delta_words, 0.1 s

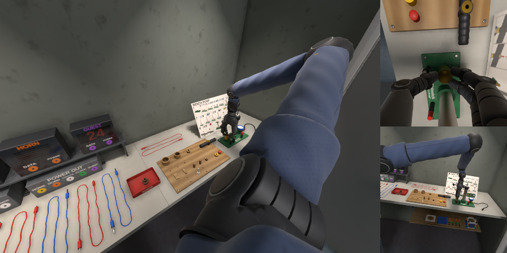R 291 638 846, 0 100 1, -49 -1 87, 23, tips 0 -23 176, 15 24 178, -15 22 178. Base. Head -57 33. Camera 701, 0 55 83, 100 0 0

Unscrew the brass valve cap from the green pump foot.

R right 1 up 1 ccw 25 close 15t500513495i500490497m500492497 B500500500
